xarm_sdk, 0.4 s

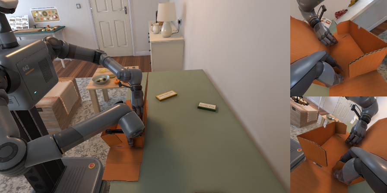R 546 -150 801, -9 -2 -100, 2 100 -2, 0, tips 18 39 123, 24 54 125, 6 51 123, -13 49 119. L 549 53 802, 1 0 -100, -19 98 -1, 0, tips 17 -38 123, 24 -52 125, 6 -51 125, -13 -50 121. Base. Camera 674 -714 1406, -8 84 -53, 100 5 -6
right.set_servo_cartesian([546.4, -149.8, 801.3, -178.8, -5.1, 178.7])
right.set_gripper_position(0)
right.move_thumb(18.4, 38.9, 122.7)
right.move_index(24.1, 54.2, 124.7)
right.move_middle(5.6, 50.8, 122.9)
right.move_ring(-12.7, 48.7, 119.2)
left.set_servo_cartesian([549.2, 52.7, 801.9, -179.7, 0.4, -169.1])
left.set_gripper_position(0)
left.move_thumb(17.0, -37.8, 123.2)
left.move_index(23.9, -51.9, 125.0)
left.move_middle(5.6, -51.2, 124.6)
left.move_ring(-12.8, -50.0, 121.1)
base.move(0.0, 0.0, 0.0)

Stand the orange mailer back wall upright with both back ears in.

right.set_servo_cartesian([537.9, -147.9, 797.8, -178.8, -6.5, 182.6])
right.set_gripper_position(1)
right.move_thumb(19.9, 59.6, 114.1)
right.move_index(23.0, 40.9, 119.2)
right.move_middle(5.6, 48.6, 121.1)
right.move_ring(-12.8, 48.5, 119.1)
left.set_servo_cartesian([529.5, 53.3, 799.3, -180.0, -1.6, -166.1])
left.move_thumb(20.0, -60.6, 113.8)
left.move_index(23.0, -37.7, 118.9)
left.move_middle(5.6, -44.0, 120.5)
left.move_ring(-12.9, -46.8, 119.6)
